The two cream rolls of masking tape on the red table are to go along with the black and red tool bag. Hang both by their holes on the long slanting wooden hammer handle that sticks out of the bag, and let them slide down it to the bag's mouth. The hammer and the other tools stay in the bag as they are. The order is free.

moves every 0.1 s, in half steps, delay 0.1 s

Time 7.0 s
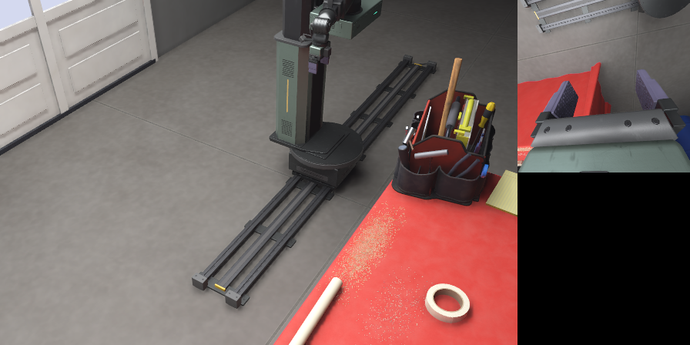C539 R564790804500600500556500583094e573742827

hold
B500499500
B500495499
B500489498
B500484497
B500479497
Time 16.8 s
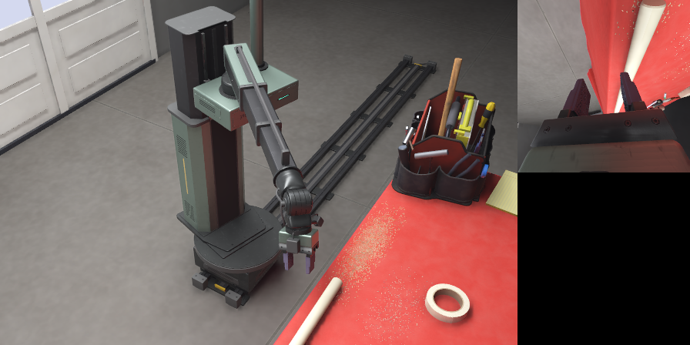C539 R528787505503593462588480456050e523742546

R549496443495516497500
R533498462497512498500
R521498478497506498500
R511498490
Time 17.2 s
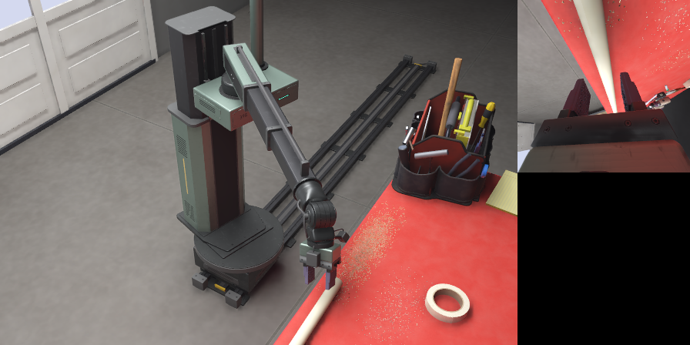C539 R538786495500591460582477448050e531742538

hold
hold
R497500501
hold
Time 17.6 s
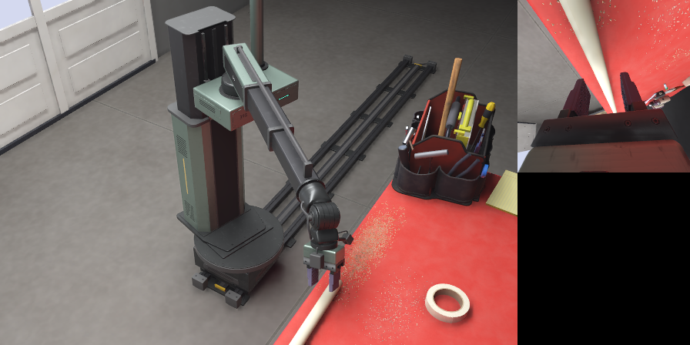C539 R539786494501591459582476448050e532742538

hold
R500502500
R500510500e500510500
R500526500e500524500
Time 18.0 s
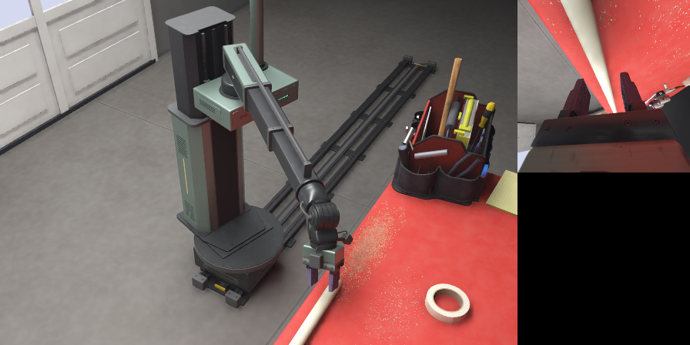C539 R538787494501591459582476448050e531742538

R500542500e501538498
R500552500e500544496
R500554500e500544496
R500552500e500544496
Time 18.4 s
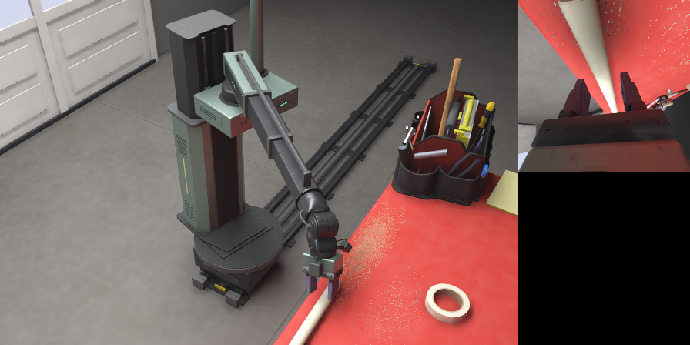C539 R538796494501592460582476448050e531752538

R500546500e500544500
R500530500e501532503
hold
hold
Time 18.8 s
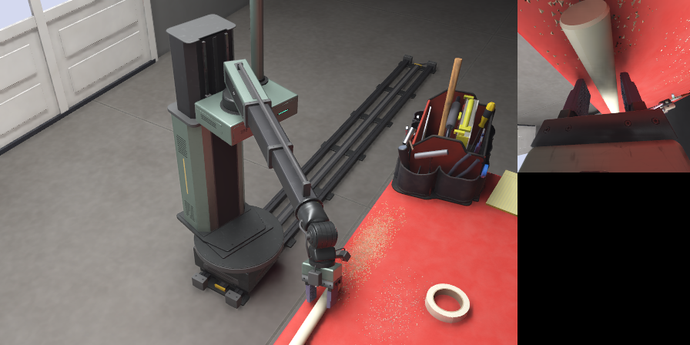C539 R538803494501591459582476448050e531759538

hold
hold
R503500499
R504500498500500500477
R504500498
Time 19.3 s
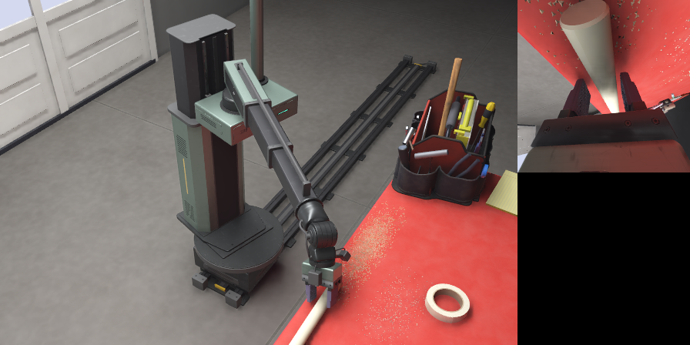C539 R539803494501591459582476448050e532758538

hold
hold
hold
hold
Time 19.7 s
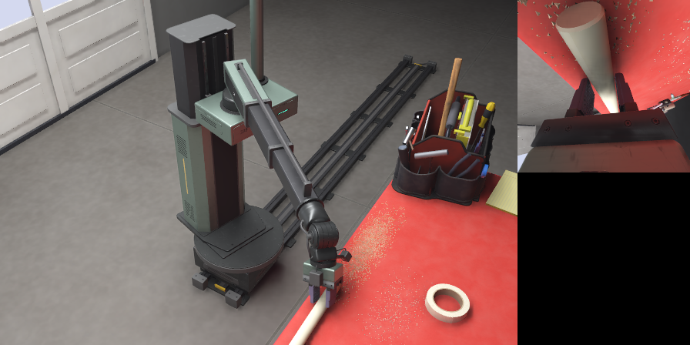C539 R539803494501591459582476448031e532758538

hold
R505500510500500500495
R512500522
R527500543
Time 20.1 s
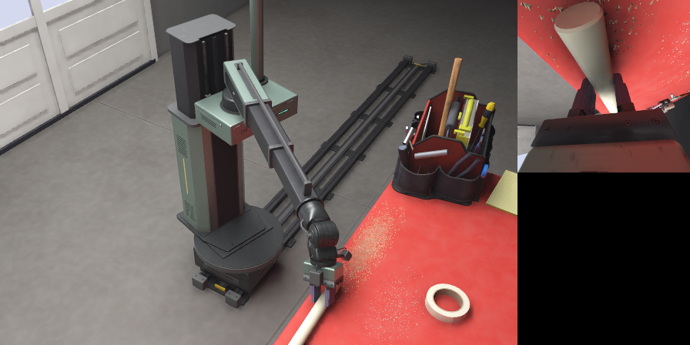C539 R540803495501591459582476448031e532758538

R541500563
R551500577
R551500581
R553500585
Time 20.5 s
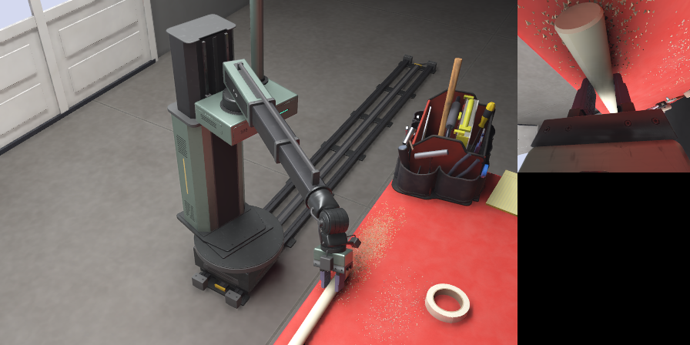C539 R550803511500591459582476448031e542758555

R553500585
R554500583
R554500583
R553500585
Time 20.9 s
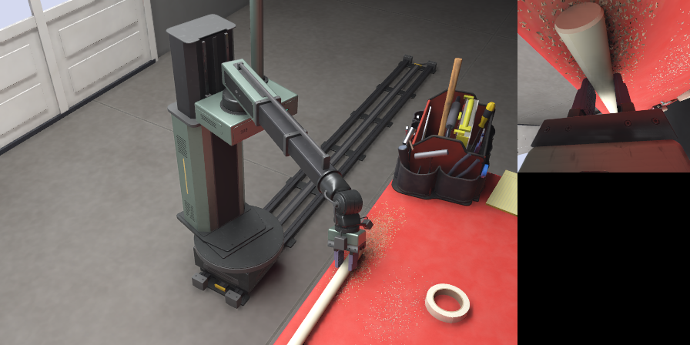C539 R561803527500591458582476447031e549758568

R552500584
R552500584
R554500583
R554500583
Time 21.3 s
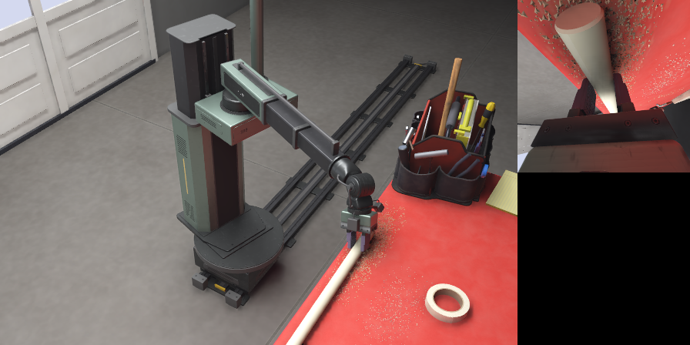C539 R572803546500591458581476447031e558758586

R552500584
R552500584
R553500582
R549500577
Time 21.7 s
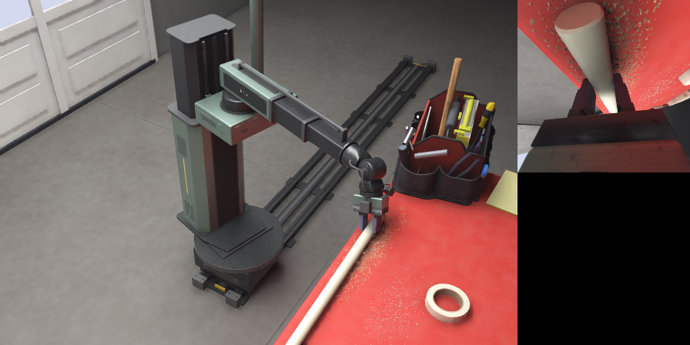C539 R585803567500591458581476447031e570758607

R542500569
R532500548
R520500529
hold
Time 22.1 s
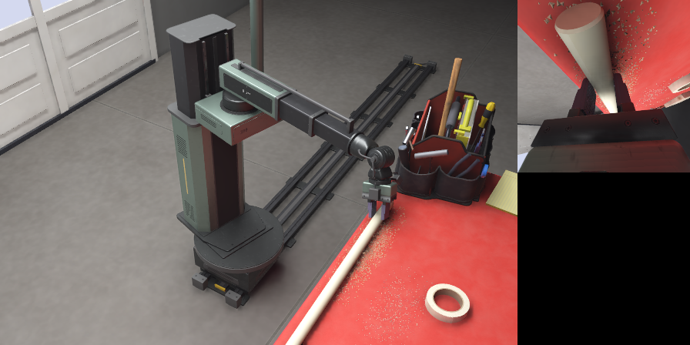C539 R592803578500591458582476447031e576758617

R502500504
hold
hold
R500500500501498498517
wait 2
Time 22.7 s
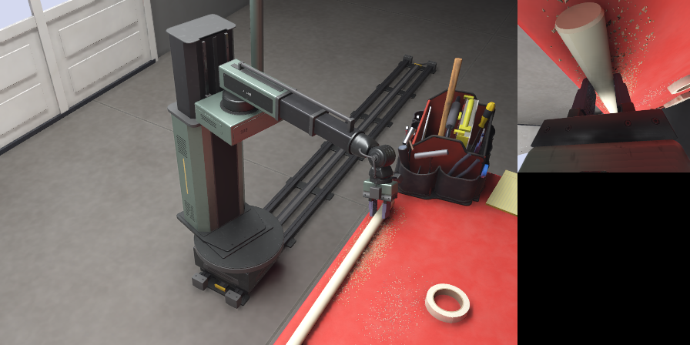C539 R593803578501591459582476448031e576758617

hold
hold
hold
R498500496
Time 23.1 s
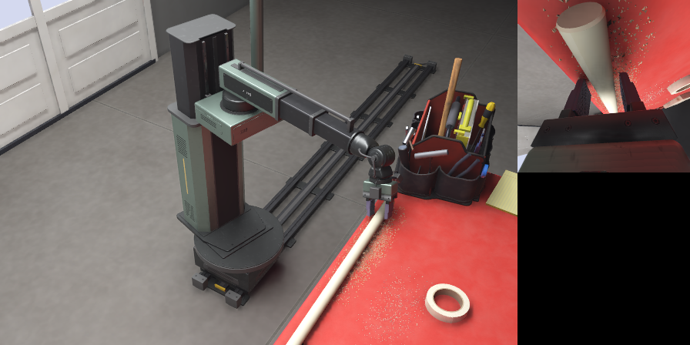C539 R593803578501591459582476448048e575758617

R491500488502500501500
R480502471
R468502452501500503500
R458502434502500504500
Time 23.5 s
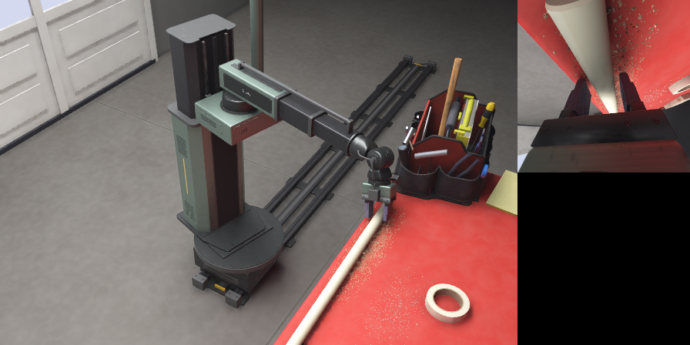C539 R590803575501591459582476448048e574758614

R450502422504500505500
R445500414
R443500410502502504500
R443502410502502504500
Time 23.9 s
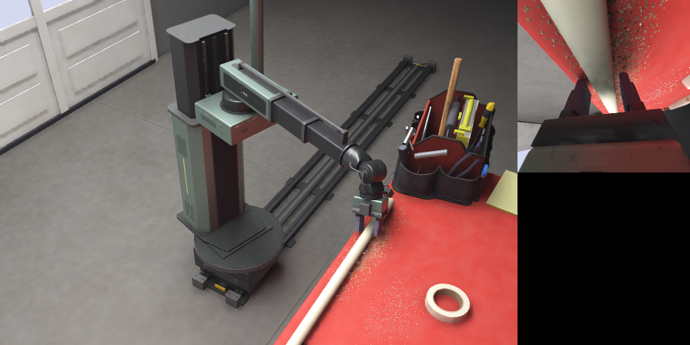C539 R578803556498592462583480447048e564758593

R443502410502500504500
R443500413504500505500
R443502413504500505500
R443502413502500504500
